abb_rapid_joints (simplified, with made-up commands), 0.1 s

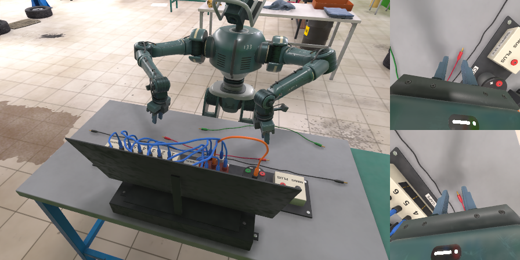R joints 98 46 -102 89 89 -96 -27, 493 -295 111, -9 -22 -97, -94 34 1, 32. L joints 111 31 -121 88 104 -83 -22, 499 213 115, -6 21 -98, 95 30 1, 32. Torso joints 435. Base. Camera 1279 110 779, -73 -20 -65, -27 96 1
T_ROB_R: MoveAbsJ [97.7,45.8,-101.6,89.5,89.4,-96.5,-27.4], v10, fine, tool0;
T_ROB_R: g_MoveTo 31.7;
T_ROB_L: MoveAbsJ [111.1,31.0,-121.0,88.2,104.3,-83.4,-22.1], v10, fine, tool0;
T_ROB_L: g_MoveTo 31.7;
Set_torso [435.2];
Set_base [0.0,0.0,0.0];

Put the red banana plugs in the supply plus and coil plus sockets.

T_ROB_R: MoveAbsJ [97.1,38.0,-104.2,86.3,87.0,-100.6,-26.7], v400, fine, tool0;
T_ROB_L: MoveAbsJ [109.8,24.0,-123.4,83.6,103.1,-87.6,-23.8], v300, fine, tool0;
Set_base [0.1,0.0,0.0];
